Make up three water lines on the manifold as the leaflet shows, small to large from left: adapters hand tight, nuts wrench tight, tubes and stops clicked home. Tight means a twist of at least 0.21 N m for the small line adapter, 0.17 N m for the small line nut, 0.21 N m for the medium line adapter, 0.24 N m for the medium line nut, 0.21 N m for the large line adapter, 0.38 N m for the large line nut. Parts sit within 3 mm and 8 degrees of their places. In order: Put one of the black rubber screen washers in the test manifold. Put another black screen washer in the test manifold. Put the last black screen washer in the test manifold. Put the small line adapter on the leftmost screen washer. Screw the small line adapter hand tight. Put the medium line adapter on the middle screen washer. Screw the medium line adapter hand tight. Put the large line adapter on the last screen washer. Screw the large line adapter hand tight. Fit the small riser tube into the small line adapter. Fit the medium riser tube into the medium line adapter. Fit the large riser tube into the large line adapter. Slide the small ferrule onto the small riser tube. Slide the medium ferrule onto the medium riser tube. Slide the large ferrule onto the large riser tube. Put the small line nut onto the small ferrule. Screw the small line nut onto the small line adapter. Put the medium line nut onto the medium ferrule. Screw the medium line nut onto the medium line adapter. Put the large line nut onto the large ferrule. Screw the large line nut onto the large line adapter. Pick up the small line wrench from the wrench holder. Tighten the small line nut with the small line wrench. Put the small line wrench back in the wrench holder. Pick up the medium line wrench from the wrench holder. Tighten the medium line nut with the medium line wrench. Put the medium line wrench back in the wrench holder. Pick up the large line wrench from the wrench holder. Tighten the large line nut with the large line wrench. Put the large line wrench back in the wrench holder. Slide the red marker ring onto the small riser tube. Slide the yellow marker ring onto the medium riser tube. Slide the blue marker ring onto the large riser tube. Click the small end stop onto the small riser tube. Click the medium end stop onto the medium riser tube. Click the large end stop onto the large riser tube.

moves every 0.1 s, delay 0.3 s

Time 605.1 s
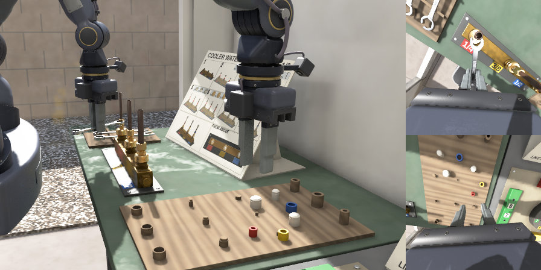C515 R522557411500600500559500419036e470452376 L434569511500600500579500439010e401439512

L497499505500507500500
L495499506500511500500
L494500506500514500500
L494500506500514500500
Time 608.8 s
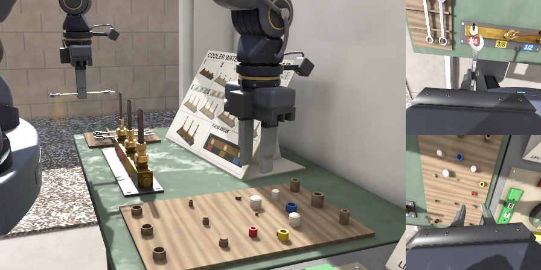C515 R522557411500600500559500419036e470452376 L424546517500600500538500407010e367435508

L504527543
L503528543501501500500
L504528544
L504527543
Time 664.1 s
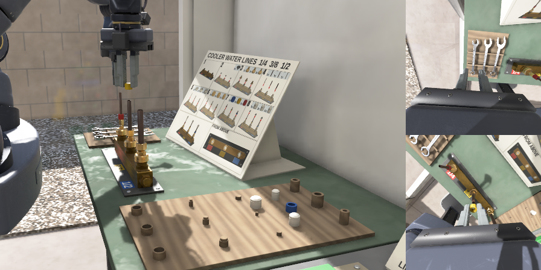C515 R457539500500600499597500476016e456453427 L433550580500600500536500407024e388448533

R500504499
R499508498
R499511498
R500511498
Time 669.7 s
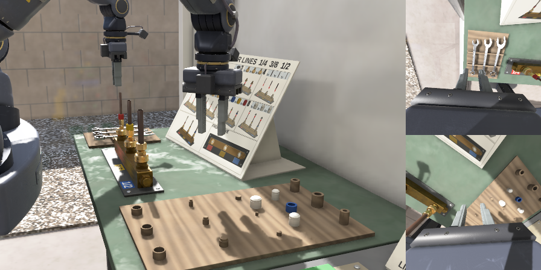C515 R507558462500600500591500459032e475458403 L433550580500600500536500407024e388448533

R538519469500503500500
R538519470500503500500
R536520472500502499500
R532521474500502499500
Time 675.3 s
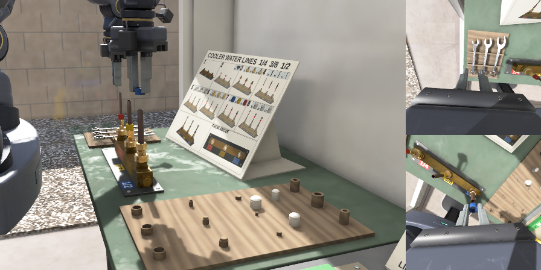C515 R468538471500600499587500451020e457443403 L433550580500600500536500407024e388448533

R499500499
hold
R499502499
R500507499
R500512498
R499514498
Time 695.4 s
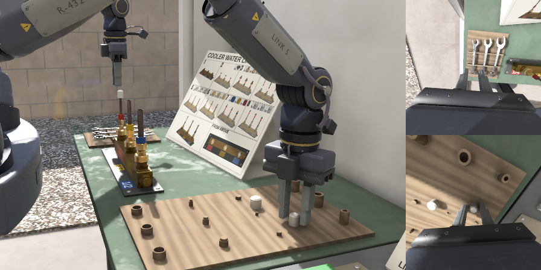C515 R541585423500600500576500436030e490478387 L433550580500600500536500407024e388448533

hold
hold
hold
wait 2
R500499499500500500494
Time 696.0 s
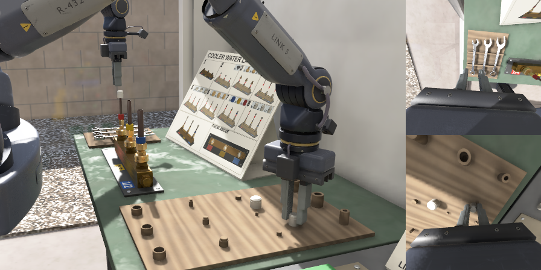C515 R541585423500600500576500436018e490478387 L433550580500600500536500407024e388448533

hold
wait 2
R498492500
R497483502
R490472509
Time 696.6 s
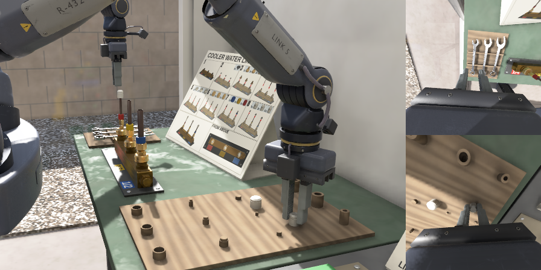C515 R541585422500600500576500436017e490478387 L433550580500600500536500407024e388448533

R481465516
R473464523
R469468527
R466469530
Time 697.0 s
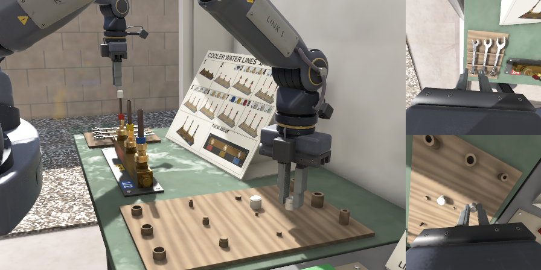C515 R539576425500600500576500436017e488474387 L433550580500600500536500407024e388448533

R466470529
R466470530
R466471530
R465473531
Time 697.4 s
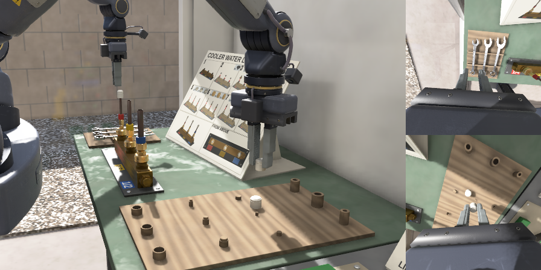C515 R525563437500600500576500435017e480462390 L433550580500600500536500407024e388448533

R465476531e486488509
R464479532e488490510
R462481533
R462483533
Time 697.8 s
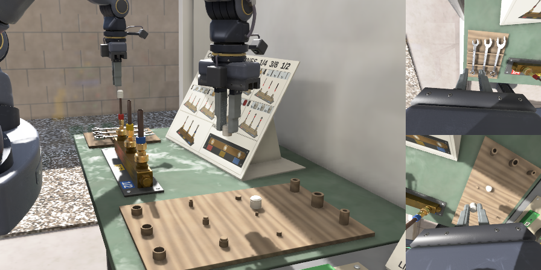C515 R510551450500600500576500435017e472453395 L433550580500600500536500407024e388448533

R461485535
R462488534
R460490535
R460490535
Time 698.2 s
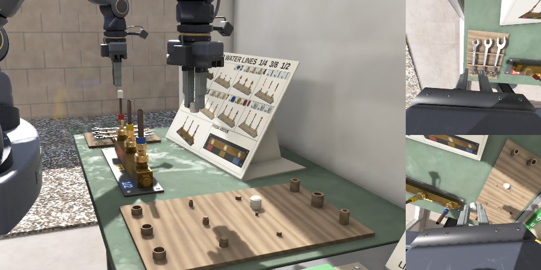C515 R494543465500600499576500436017e466449400 L433550580500600500536500407024e388448533

R461490534
R461490534
R461491534
R461492534501500500500
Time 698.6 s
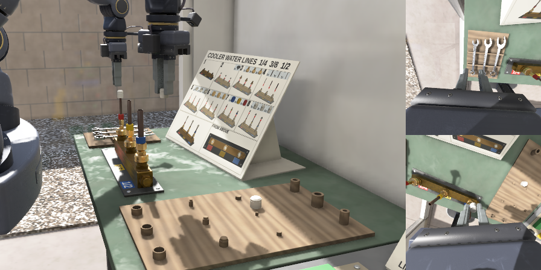C515 R477539480500600499576500435017e461447410 L433550581500600500536500407024e388448533

R465495531
R476503521
R489510509
R497508501
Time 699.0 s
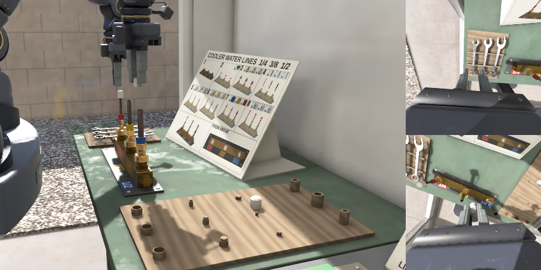C515 R461535495500600500576500435017e455448421 L433550580500600500536500407024e388448533

R499503499
hold
hold
R499504499
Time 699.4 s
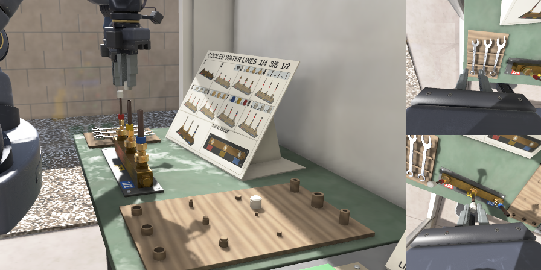C515 R456538499500600500576500435017e452450427 L433550580500600500536500407024e388448533

R499508498
R500511498
R500512499
R500511499
R500508499
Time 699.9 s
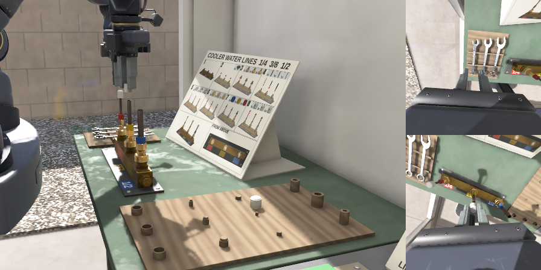C515 R456540499500600500576500435017e453450427 L433550580500600500536500407024e388448533

R500508498
R499509498
R499509499
R500506499
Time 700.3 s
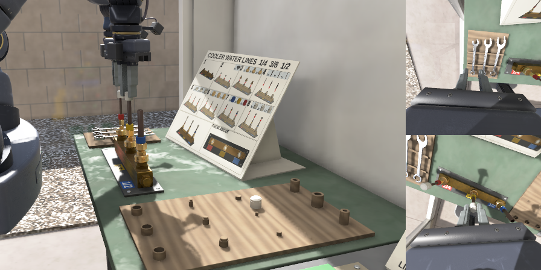C515 R456545499500600500576500436017e453452429 L433550581500600500536500407024e388448533

hold
R499502499
hold
hold
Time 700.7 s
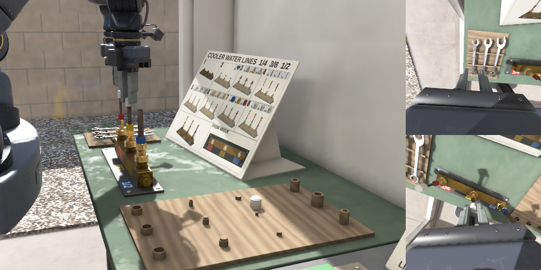C515 R457548499500600500576500435017e454453430 L433550580500600500536500407024e388448533

R499500499
R499499499
R499498499
hold
hold
R499500499
R499501499500500500514
R499501499500500500513
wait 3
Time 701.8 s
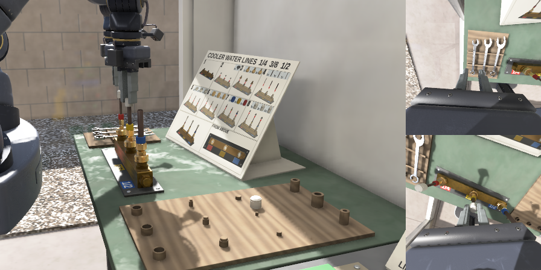C515 R456548499500600500576500435017e454453430 L433550580500600500536500407024e388448533

R500500498
hold
hold
hold
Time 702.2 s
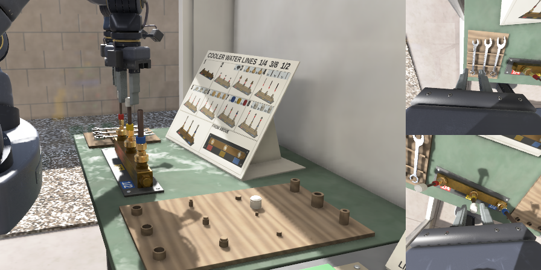C515 R456549500500600500576500435030e454453430 L433550581500600500536500407024e388448533

hold
R499491498e502500497
R501481497500500500503
R509471491500501500500
R518468484
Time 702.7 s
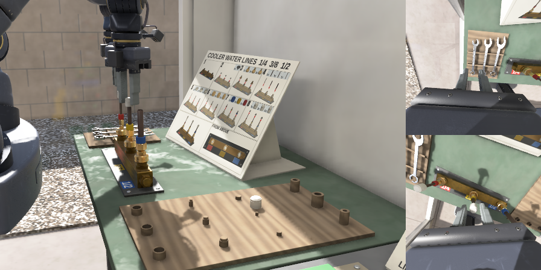C515 R456549499500600500576500435030e454453430 L433550580500600500536500407024e388448533

R528484474
R535504468
R538518466500501500500
R537522467
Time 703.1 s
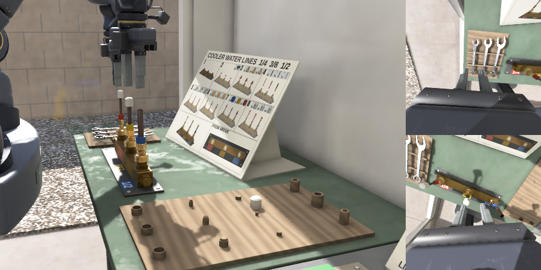C515 R462537495500600500576500435033e454450424 L433550580500600500536500407024e388448533

R537524466
R536522467
R536523467
R537523467
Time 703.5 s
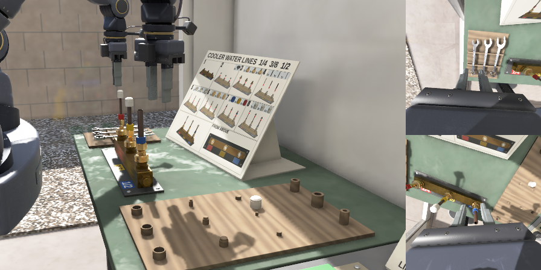C515 R478545481499600500575500434033e461449414 L433550580500600500536500407024e388448533

R536523467
R537523466500501499500
R537524466
R537524467
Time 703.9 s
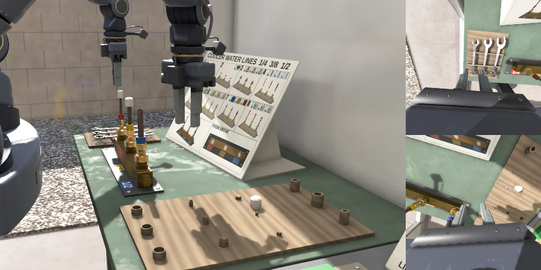C515 R494555468499600500575500434033e468453408 L433550580500600500536500407024e388448533

R536522468e520519485
R536523467500501500500
R535524469
R531524472
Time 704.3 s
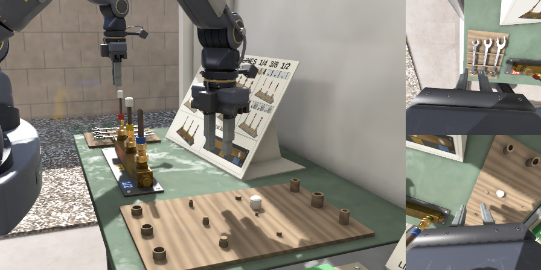C515 R511566454500600500575500434033e476458402 L433550580500600500536500407024e388448533

R520521481
R508517491
R502510497
R500503499
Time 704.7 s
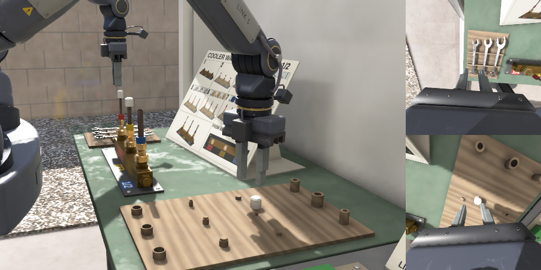C515 R525576442499600500574500433033e484468396 L433550580500600500536500407024e388448533

hold
hold
R500504499
R500509499
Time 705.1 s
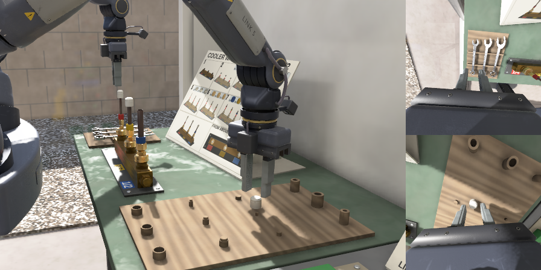C515 R526580441500600500574500433033e486471396 L433550580500600500536500407024e388448533

R499512499
R499510499
R499506499
hold
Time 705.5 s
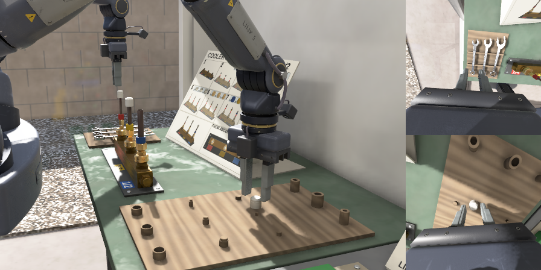C515 R526583441500600500574500433033e486472397 L433550580500600500536500407024e388448533

R500500500
R500500500500500500482
hold
R499499499
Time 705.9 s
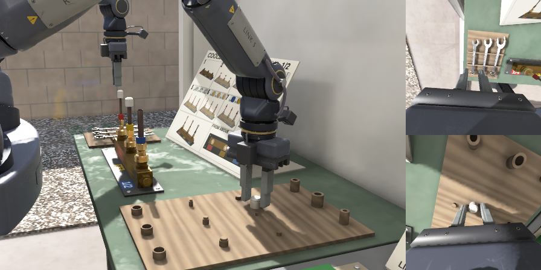C515 R526585440500600500574500433033e487474397 L433550580500600500536500407024e388448533

hold
hold
hold
hold
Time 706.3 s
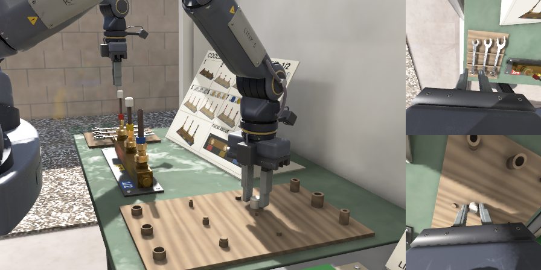C515 R526585441500600500574500433021e487474397 L433550580500600500536500407024e388448533

R499499499500500500494
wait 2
R499492500
R497482501
R487471506
R477465511
R467464516
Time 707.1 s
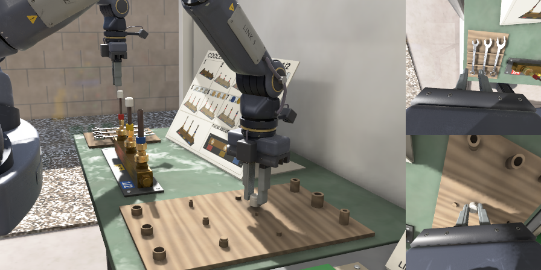C515 R526583441500600500574500433020e487473397 L433550580500600500536500407024e388448533

R462467519
R460468521
R459469521
R460470520
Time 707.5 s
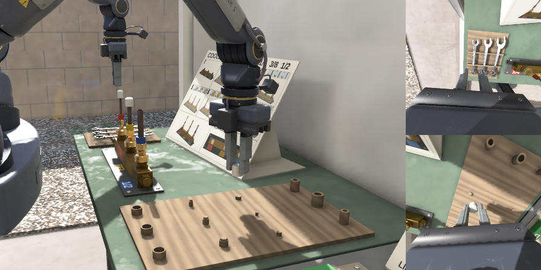C515 R515569446500600500574500433020e480463397 L433550580500600500536500407024e388448533

R460470520
R459469520
R460470520
R460470520e483488501
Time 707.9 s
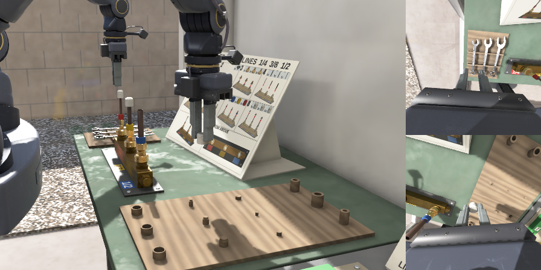C515 R498556455500600500574500433020e470452399 L433550580500600500536500407024e388448533

R460469520
R461470519
R464475518
R474490513
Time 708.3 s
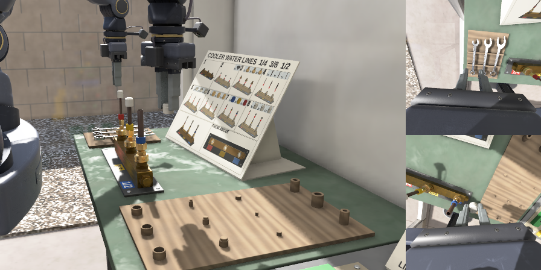C515 R481543464500600500574500433020e461445400 L433550580500600500536500407024e388448533

R486504507
R495507501
hold
hold
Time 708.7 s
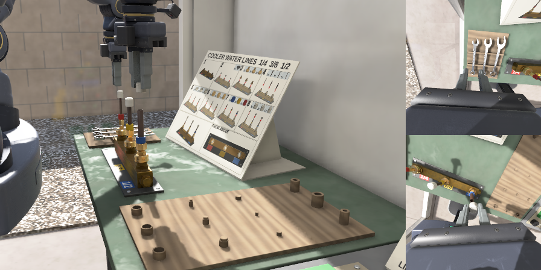C515 R468536471500600499574500433020e455442402 L433550581500600500536500407024e388448533

hold
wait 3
R499500498
hold
hold
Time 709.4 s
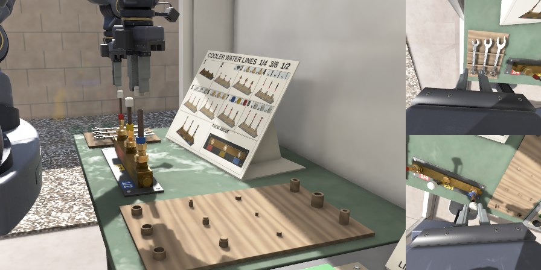C515 R467537471500600500574500433020e455442403 L433550580500600500536500407024e388448533

hold
R500504499
R500509499
R500514499
R499515499
R499513499
R500509499
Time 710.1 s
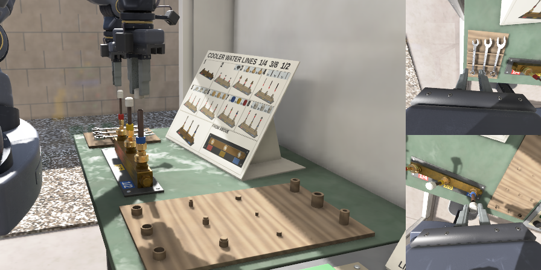C515 R467539471500600499574500433020e455443404 L433550580500600500536500407024e388448533

R500509498
R499510498
R499509499
R499507499
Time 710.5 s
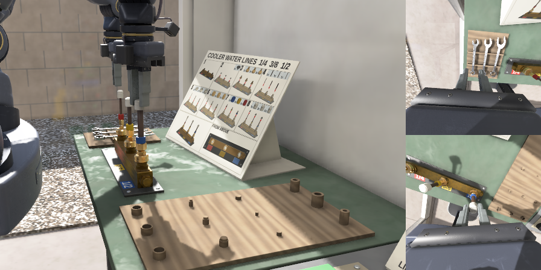C515 R467545471500600499574500433020e457444406 L433550580500600500536500407024e388448533

hold
hold
hold
R499501499
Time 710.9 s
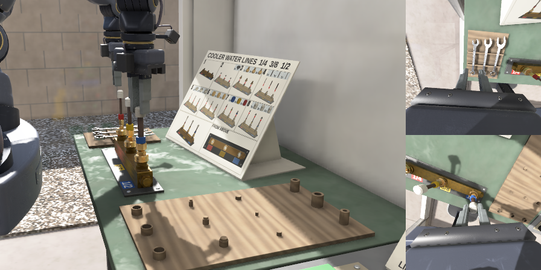C515 R467548471500600500574500433020e458445408 L433550580500600500536500407024e388448533

R499499499
hold
hold
hold
R499500498
R499501498500500500515
R499502499500500500513
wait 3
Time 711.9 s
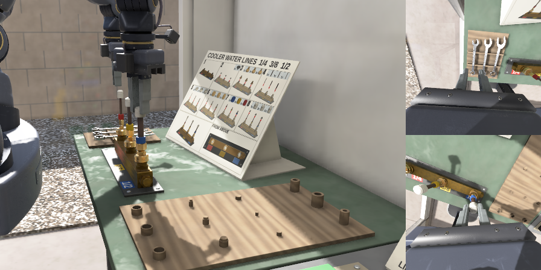C515 R467548471500600500574500433020e458445408 L433550580500600500536500407024e388448533

hold
R500499498
hold
hold
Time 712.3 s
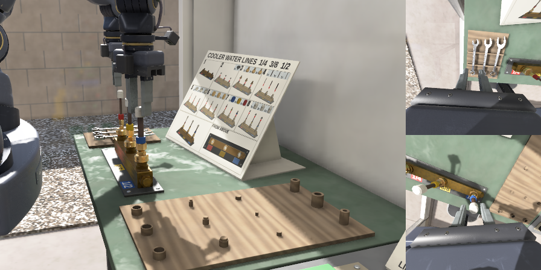C515 R467549471500600499574500433033e458445408 L433550581500600500536500407024e388448533

hold
R499490499
R500480499500500500536
R503468498
R507460497
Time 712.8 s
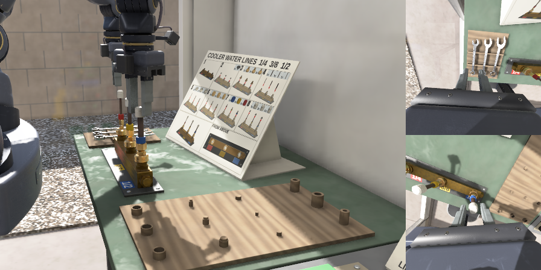C515 R467549471500600500574500433033e458445408 L433550580500600500536500407024e388448533

R514455496
R518457494
R516466495
R512477496
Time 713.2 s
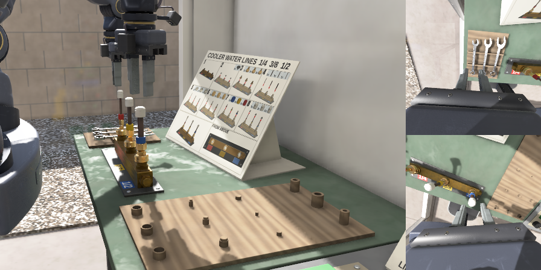C515 R469536471500600500574500433036e455442403 L433550580500600500536500407024e388448533

R506490497500500500500
hold
hold
R499499499
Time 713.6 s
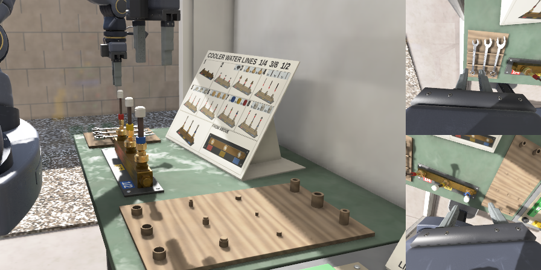C515 R476522470500600500574500433069e453440398 L433550580500600500536500407024e388448533

hold
hold
hold
hold
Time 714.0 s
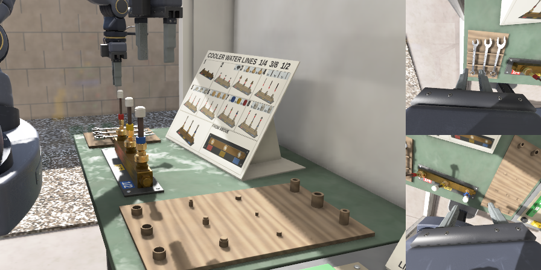C515 R476521469500600500574500433069e453440398 L433550580500600500536500407024e388448533

hold
hold
hold
hold
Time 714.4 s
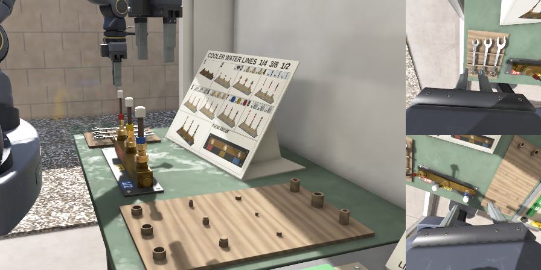C515 R476521469500600500574500433069e453440398 L433550580500600500536500407024e388448533

done
